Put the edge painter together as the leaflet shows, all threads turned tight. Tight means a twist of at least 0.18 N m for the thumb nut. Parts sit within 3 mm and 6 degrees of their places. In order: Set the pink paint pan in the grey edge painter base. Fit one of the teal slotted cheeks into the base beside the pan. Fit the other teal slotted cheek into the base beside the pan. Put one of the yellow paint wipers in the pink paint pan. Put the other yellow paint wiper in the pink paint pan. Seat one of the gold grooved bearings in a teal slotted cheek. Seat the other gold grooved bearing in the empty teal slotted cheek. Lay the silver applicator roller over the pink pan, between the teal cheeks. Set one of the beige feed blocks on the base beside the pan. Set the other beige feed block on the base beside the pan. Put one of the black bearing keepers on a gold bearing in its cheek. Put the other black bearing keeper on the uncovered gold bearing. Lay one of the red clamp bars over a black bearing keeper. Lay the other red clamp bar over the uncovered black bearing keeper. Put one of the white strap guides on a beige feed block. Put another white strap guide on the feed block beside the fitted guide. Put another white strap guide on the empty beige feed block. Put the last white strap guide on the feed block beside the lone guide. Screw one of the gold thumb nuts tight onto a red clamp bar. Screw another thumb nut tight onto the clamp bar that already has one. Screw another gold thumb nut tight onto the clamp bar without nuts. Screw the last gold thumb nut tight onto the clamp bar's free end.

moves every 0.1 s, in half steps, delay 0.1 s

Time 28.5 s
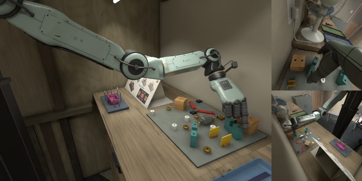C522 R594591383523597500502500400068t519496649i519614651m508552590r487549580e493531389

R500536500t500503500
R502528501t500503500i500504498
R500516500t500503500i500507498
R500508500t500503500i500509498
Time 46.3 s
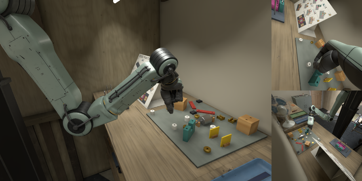C522 R530584396512599495535500594000t521551645i522568647m508553576r486552568e444572366

Rt499493501i500497500
R503500499500500500500t500506500i501495500
Rt500509500
R497500501t500507500i500495500
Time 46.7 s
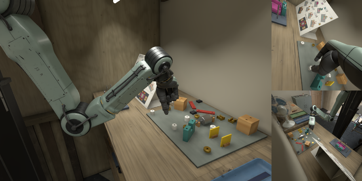C522 R528583398512599495535500594007t519535649i522570651m508553590r487548579e443572366

Rt500506500i500493500
Rt500505500
Rt500505500
R500496500t500501500i500506500
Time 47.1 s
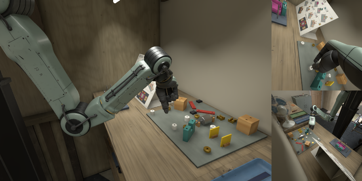C522 R527583398512599495535500594000t520543649i522563651m508553590r487548579e443572366

R503484499t500495500i499510500
R511476493500504500500t500491500i499513500
R531480481500512500500t500489500i498512500
R553490465500522500500t500489500i498511500
